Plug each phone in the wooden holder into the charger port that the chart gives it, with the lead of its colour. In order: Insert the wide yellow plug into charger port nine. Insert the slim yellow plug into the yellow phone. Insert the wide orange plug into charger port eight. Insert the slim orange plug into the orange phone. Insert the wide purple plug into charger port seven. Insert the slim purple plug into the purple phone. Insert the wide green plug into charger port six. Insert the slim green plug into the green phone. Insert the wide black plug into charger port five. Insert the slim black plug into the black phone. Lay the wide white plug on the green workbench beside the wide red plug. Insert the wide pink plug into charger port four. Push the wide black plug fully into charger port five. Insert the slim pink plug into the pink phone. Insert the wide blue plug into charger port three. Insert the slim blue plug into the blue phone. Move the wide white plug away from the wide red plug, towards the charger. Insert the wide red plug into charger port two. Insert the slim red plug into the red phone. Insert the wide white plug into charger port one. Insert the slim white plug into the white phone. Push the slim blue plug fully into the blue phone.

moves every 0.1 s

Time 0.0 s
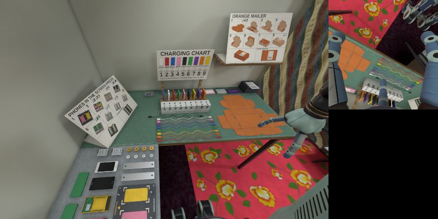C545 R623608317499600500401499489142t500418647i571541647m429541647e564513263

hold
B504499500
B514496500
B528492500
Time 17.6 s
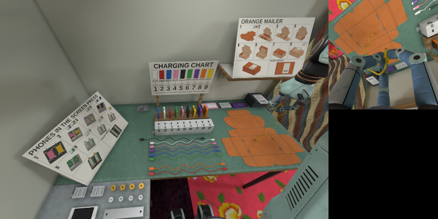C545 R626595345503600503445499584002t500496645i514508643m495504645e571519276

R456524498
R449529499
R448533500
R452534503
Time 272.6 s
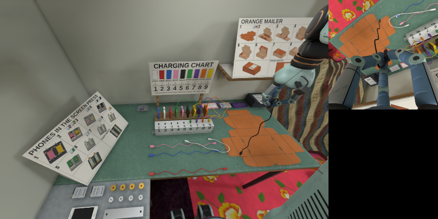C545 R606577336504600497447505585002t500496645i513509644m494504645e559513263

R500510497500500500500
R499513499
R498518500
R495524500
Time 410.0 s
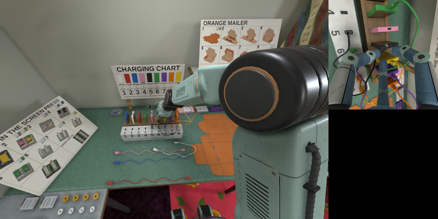C545 R495634375472585545551473582022t500485646i523514647m486507647e538524286

R502516498
R500514499500499501500
R500512500
R500509500500500500500
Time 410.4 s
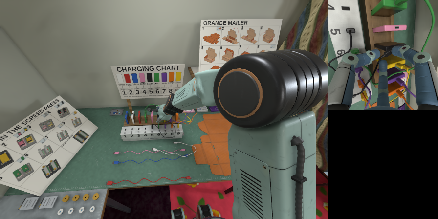C545 R495640375470585544550474583022t500485646i523514647m486507647e537526289

R500506500
R500504500
hold
hold
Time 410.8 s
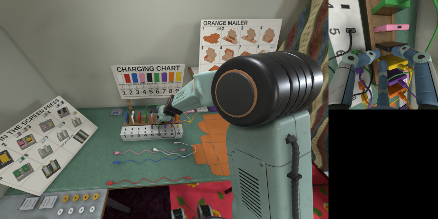C545 R495642375471585545550474583022t500485646i523514647m486508647e536527290

hold
hold
hold
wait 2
R500496500
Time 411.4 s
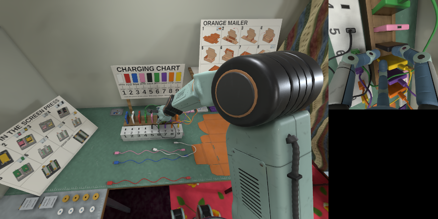C545 R495642375471585545550474583022t500485646i523514647m486508647e536527290

R500491500
R500481498
R501472495499500499500
R506465487494499496500
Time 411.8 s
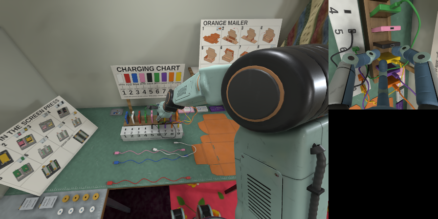C545 R496632373471586543549474583022t500485646i523514647m486507647e538524285

R512465477488498491500
R519472469482497486500
R523482465478496484500
R522489468479497485500
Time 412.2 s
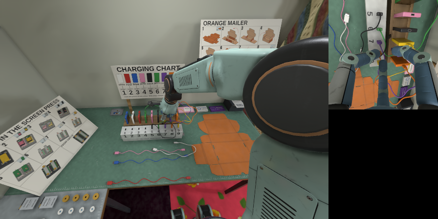C545 R504621359488598518541488590022t500485646i523514647m486507647e541519277

R518492474483497487500
R513494480487498491500
R508497486490499494500
R504499493494499496500
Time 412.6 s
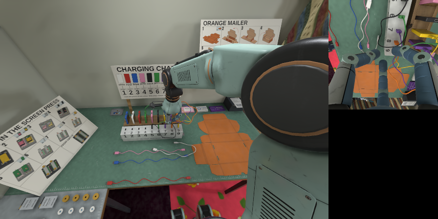C545 R510619351500600501538499592022t500485646i523514647m486507647e540519278

R501500498
hold
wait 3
R499500500
hold
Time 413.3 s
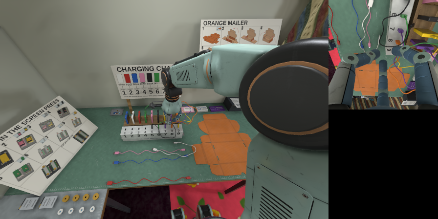C545 R510619351500600500538500593022t500485646i523514647m486507647e540519278

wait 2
Ri497498501m497502499
hold
Ri497498501m497502500
Ri495497500m496503500
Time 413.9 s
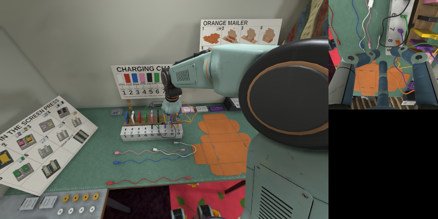C545 R510619351500600500538500593022t500485646i521512648m484509646e540519278

Ri495497499m496503500
Ri494497499m496503500
Ri495497499m495503500
Rm494503500
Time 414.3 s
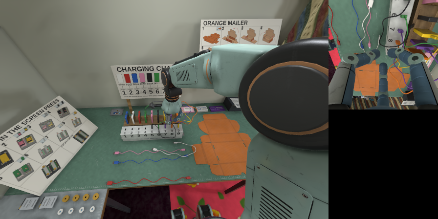C545 R510619351500600500538500593022t500485646i516509647m480512646e540519278

Rm494503501
Rm496502501
hold
hold
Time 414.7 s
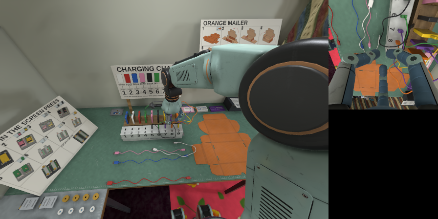C545 R510619351500600500538500593024t500485646i513508647m474515647e540519278

R503509500502501501500
R506520500505502501500
R510530500509504501500
R512535499511505501500
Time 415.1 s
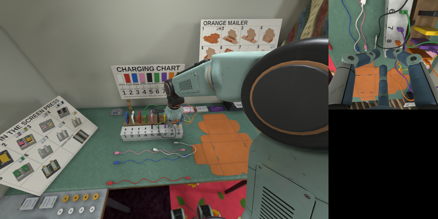C545 R513629351499600510542492590024t500485646i513507647m474515647e541519278

R511532499511505501500
R509527499509504501500
R506519499505502501500
R504513500
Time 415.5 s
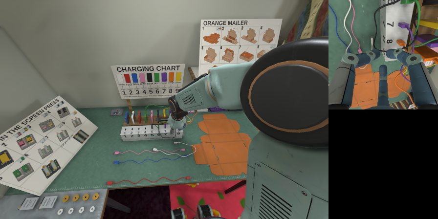C545 R516639351499598520546483587024t500485646i513507647m474515647e541519279

R502507500501500500500
hold
R500500500
hold
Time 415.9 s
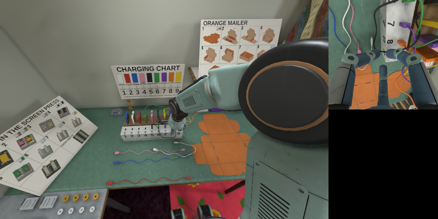C545 R517641351499598521546482587024t500485646i513507647m474515647e541520279

R500502501
R500510502
R500519503
R501521503
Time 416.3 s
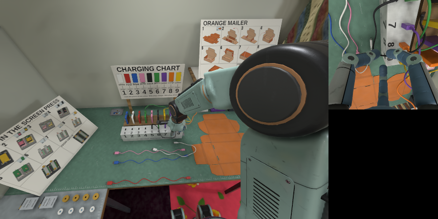C545 R517646352499598520546483587024t500485646i513507647m474515647e540522282

R501518503
R500513502
R500508501
R500504501
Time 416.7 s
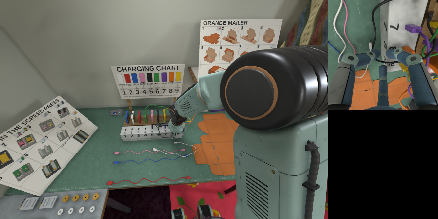C545 R517651353499598520546483587024t500485646i513507647m474515647e538524287

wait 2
Ri501501500
Rt500502500m501499500
Ri498499500
Ri499499500
Rt500502500m502499500
Rt500502500i499499500
Rt500502500
Rt500502500m502499500
Rt500502500i499499500
